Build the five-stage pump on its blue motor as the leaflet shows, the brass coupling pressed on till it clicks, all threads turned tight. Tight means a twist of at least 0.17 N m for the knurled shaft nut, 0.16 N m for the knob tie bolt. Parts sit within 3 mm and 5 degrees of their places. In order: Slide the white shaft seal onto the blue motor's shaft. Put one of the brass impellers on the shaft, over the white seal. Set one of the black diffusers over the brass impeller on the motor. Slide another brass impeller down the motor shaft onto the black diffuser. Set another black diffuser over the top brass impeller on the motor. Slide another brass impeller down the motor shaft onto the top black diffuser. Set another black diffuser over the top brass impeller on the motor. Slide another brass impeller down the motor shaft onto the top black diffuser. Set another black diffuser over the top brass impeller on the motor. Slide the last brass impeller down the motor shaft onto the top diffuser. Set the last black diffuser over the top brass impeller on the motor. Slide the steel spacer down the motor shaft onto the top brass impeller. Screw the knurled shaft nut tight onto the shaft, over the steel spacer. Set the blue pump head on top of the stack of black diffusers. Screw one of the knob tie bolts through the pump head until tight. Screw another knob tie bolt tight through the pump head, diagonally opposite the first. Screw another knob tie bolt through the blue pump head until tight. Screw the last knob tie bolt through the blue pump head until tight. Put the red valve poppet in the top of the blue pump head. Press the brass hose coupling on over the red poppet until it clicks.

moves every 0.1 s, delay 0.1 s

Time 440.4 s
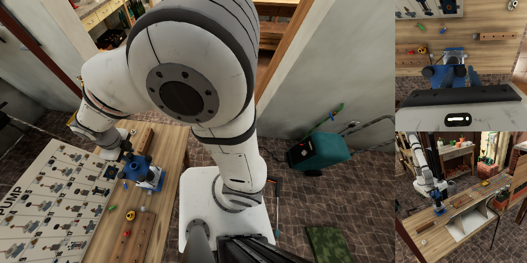C559 R427633302500600500509500600035e500518282

hold
R500500499500488500500
R500500499500466500500
R500500500500450500500
R500500500500445500500
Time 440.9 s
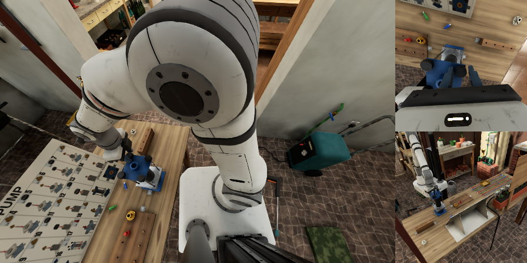C559 R427633301500600500465500594035e500518282

R500500500500444500500
R500500500500444500500
R500500500500445500500
R500500500500445500500
R500500500500445500500
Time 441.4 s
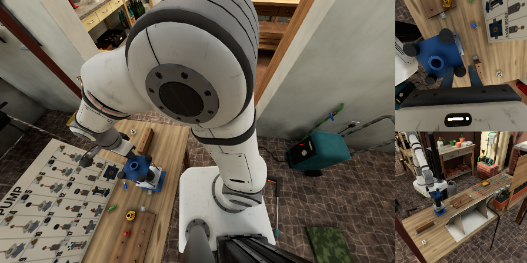C559 R427633301500600500404500527035e500518281

R500500500499445500500
R500499500499444500500
R500499500500444500500
R500500500500445500500
R500500500500445500500
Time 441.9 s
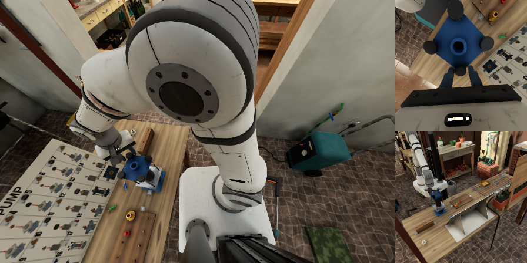C559 R427633301500600500436500423035e499518282

R500500501500445500500
R500500500500445500500
R500500500500444500500
R500500500500444500500
R501500500500445500500
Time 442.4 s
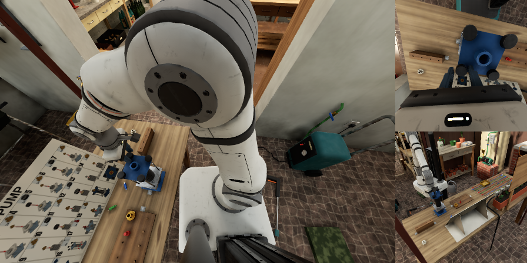C559 R427633301500600500534500406035e499518282

R500500500500445500500
R500499500500445500500
R500499500500445500500
R500500500500444500500
R500500500500444500500
